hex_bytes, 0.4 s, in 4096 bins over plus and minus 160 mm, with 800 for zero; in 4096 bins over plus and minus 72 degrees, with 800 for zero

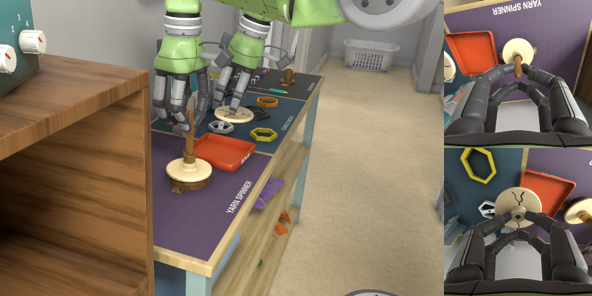R 27 289 823, -25 97 6, -22 0 -98, 19, tips 18 -17 146, 18 18 146, -18 6 142, -18 -6 142. L -56 273 671, 0 100 0, -51 0 -86, 6, tips 19 10 145, 18 -12 146, -18 -4 145, -18 5 145. Camera 386, 2 43 90, 100 -5 0

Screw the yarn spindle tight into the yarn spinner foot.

800800800800800800F7580080080080080080080080080080080080085974A8028007FFDB1FFF800800800800800800800800800800800800
